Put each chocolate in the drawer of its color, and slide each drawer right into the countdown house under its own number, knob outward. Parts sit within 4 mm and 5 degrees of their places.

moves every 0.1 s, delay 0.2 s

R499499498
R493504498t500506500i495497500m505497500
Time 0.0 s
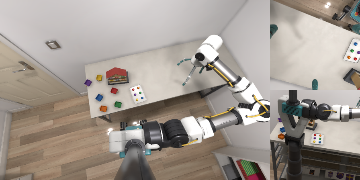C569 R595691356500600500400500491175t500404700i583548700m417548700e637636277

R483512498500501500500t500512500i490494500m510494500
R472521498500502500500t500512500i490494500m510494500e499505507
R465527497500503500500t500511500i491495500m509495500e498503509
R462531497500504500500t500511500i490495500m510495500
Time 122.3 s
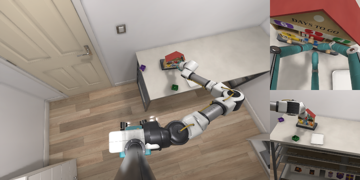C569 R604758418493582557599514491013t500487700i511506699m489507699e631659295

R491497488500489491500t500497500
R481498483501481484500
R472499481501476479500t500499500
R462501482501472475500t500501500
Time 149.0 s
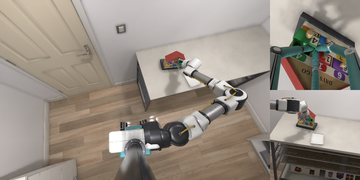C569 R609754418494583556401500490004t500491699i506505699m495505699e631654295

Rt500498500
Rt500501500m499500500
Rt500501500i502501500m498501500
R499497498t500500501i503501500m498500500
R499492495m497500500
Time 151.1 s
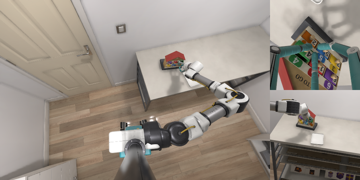C569 R612757415493582557406514469013t500487699i511507699m489506699e633655292

R499498504
hold
hold
hold
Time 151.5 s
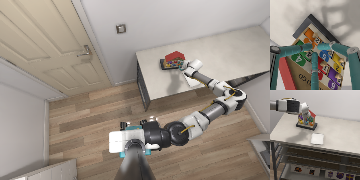C569 R612757418494582557406514469013t500487699i511507699m489506699e631655295

hold
hold
R497498499
hold
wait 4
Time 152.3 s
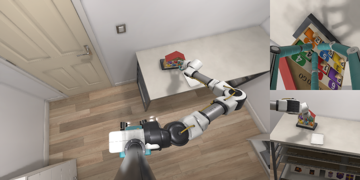C569 R612757418494582557406514469013t500487699i511507699m489506699e631655296

R498493488t500496500i504502500m497502500
R497485477t500489500i509505500m492505500
R496470463t500484500i513507500m487508500e517493463
R493456457t500483500i515508500m485509500
R491448458t500487500i513507500m487508500
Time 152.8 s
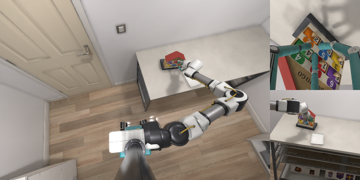C569 R612755415494582557406514469021t500482699i514509699m486508699e633655292

R490450462
R493459470
R495469478500499500500
R498482487
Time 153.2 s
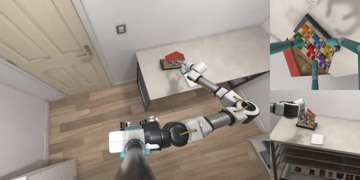C569 R609740402494582557406514470058t500464699i531518699m470518699e638654276

hold
R499497498
hold
hold
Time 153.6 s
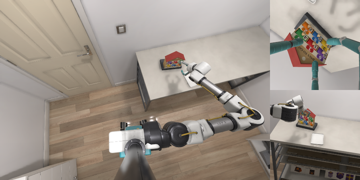C569 R609733397493582557406514469060t500464699i532518699m469518699e640654269

hold
hold
hold
hold
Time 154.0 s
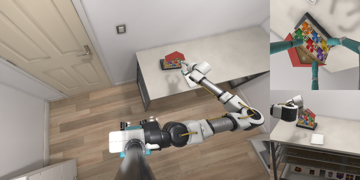C569 R609732397493582557406514469060t500464699i532518699m469518699e640654269

hold
hold
hold
hold
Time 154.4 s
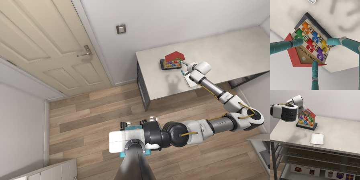C569 R609732397493582557406514469060t500464699i532518699m469518699e640654269

done
